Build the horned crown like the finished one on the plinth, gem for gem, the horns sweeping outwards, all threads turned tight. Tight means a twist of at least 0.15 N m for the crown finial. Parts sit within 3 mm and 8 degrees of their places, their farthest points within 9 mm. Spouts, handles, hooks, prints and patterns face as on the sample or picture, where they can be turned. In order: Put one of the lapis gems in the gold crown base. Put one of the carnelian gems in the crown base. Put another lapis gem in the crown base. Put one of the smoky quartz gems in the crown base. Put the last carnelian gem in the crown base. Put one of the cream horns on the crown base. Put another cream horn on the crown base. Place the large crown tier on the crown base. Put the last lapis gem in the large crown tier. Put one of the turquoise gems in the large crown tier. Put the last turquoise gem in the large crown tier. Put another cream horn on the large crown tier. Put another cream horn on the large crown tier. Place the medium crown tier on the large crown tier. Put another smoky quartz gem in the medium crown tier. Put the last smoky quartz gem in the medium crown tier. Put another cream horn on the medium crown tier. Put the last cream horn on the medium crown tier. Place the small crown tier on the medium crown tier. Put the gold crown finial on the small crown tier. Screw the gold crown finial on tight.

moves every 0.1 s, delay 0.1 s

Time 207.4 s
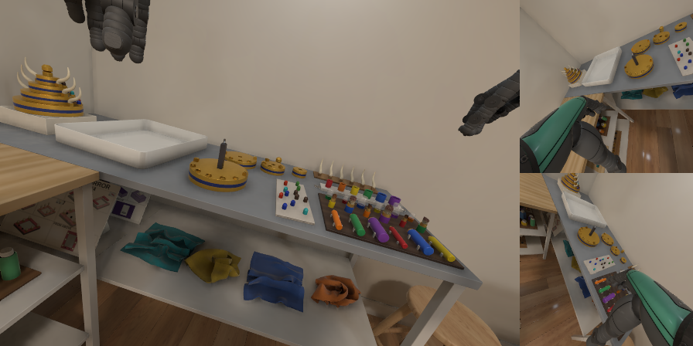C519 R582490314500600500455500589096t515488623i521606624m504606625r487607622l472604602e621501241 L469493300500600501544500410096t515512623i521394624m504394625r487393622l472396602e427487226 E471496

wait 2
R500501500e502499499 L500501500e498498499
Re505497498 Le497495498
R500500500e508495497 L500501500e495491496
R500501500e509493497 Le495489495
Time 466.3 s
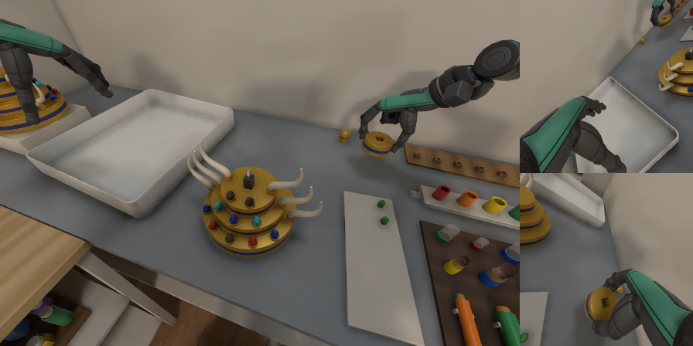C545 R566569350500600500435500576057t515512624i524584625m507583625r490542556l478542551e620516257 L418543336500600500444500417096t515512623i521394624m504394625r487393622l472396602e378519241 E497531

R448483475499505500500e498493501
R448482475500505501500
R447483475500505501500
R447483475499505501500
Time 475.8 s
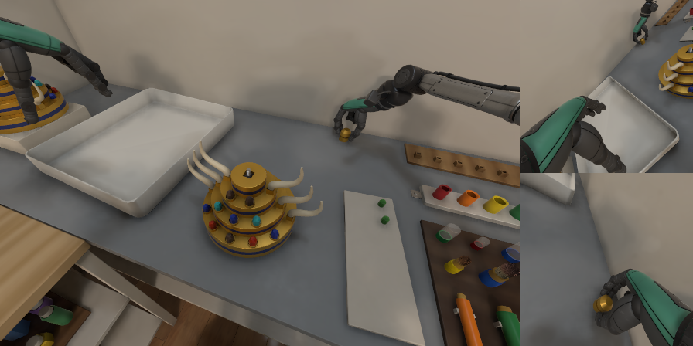C545 R566591387499600500447500585025t515526625i524566626m507566626r490540566l479539560e595529286 L418542335500600500444500417096t515512623i521394624m504394625r487393622l472396602e378519241 E497531

Rt501513496i499497498m499497497r500500498l500500498
Rt502524491i498492496m499492495r500500497l500500497
Rt503527490i498488496m499489495
Ri498486496m500487495r500500497l501500497
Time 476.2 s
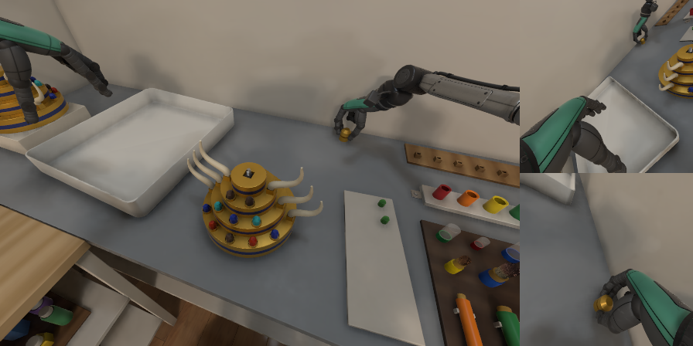C545 R566591387499600500447500585022t515529624i524566625m506566625r490540564l479539558e595529286 L418542335500600500444500417096t515512623i521394624m504394625r487393622l472396602e378519241 E497531

Rr500500497
Rl501501497
Rr500500497
hold
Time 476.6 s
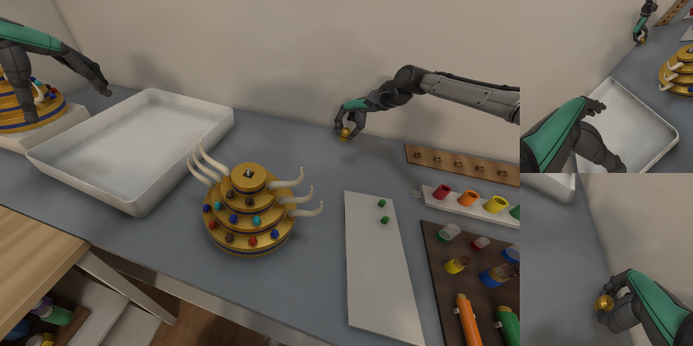C545 R566591387499600500447500585022t515529624i524565625m506566624r490540561l480539555e595529286 L418542335500600500444500417096t515512623i521394624m504394625r487393622l472396602e378519241 E497531

Rr500501497l500500498
hold
hold
Rr499501498l500501499
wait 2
R500490499r500502499l500501499e501492499
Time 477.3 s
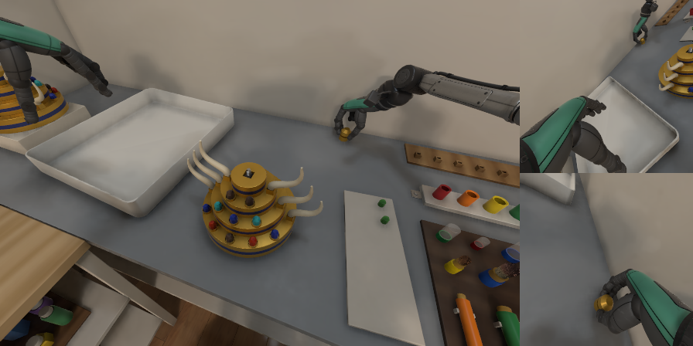C545 R566591387499600500447500585022t515529624i524565625m506566624r490542556l479541552e595529286 L418542335500600500444500417096t515512623i521394624m504394625r487393622l472396602e378519241 E497531

R499480499
R494466495500499500500
R487459488500497500500
R478460478500495500500
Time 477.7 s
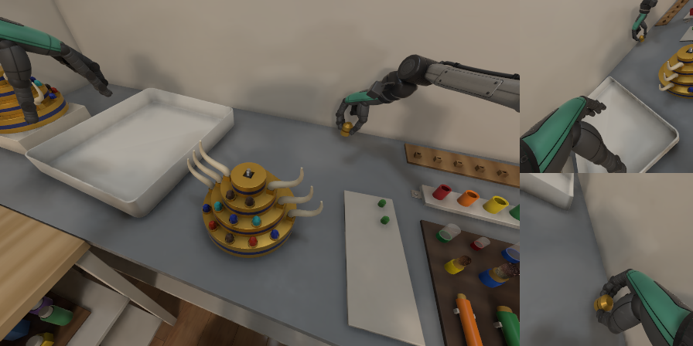C545 R565582385499600500447500585022t515529624i524565625m506566624r490543556l478542551e597523284 L418542335500600500444500417096t515512623i521394624m504394625r487393622l472396602e378519241 E497531

R469468468500493500500e517477484
R463477462499492500500
R460481460499492500500
R459484460499492500500
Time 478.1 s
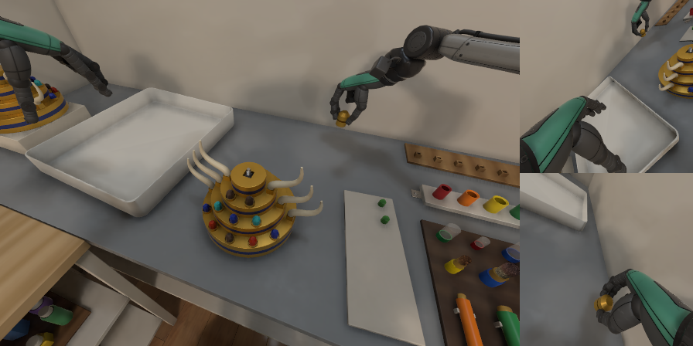C546 R554570374499600500440499580022t515529624i524565625m506566624r490543556l478542551e603516279 L418542335500600500444500417096t515512623i521394624m504394625r487393622l472396602e378519241 E497531

R459484460500491500500e508487490
R460484460500491500500e504486491
R459483460499491500500
R460484460499491500500
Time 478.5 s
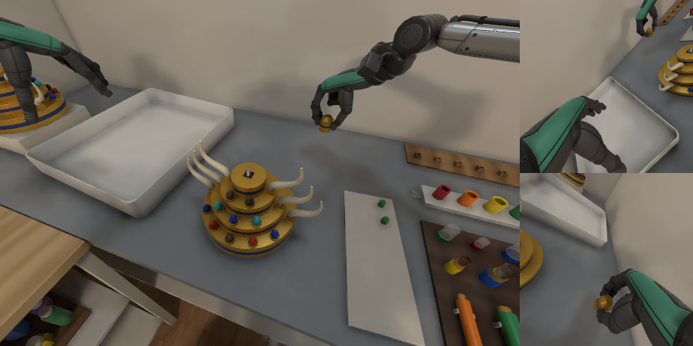C545 R536563356500600501430500571022t515529624i524565625m506566624r490543556l478542551e606510274 L418542336500600500444500417096t515512623i521394624m504394625r487393622l472396602e378519241 E497531

R460483461499491501500
R461483462499492501500
R462483463499492501500e494487500
R467486468500493500500
